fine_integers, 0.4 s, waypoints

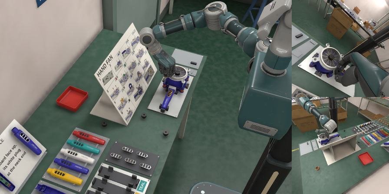R 470 -313 858, 0 0 -100, -100 0 0, 20, tips 15 29 125, 24 64 126, 6 62 126, -10 40 66, -21 39 59. Base. Camera 183 906 1963, 21 -66 -72, -94 -35 5
47022,-31298,85771,22165,-22181,11,1971,1510,2858,12494,2368,6432,12571,624,6226,12561,-971,4005,6615,-2107,3902,5941,0,0,0

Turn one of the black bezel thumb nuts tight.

47063,-31397,85735,21174,-23133,-14,291,1610,4158,12094,2268,5732,12371,624,5926,12361,-968,4005,6153,-2009,3902,5620,7,-10,1
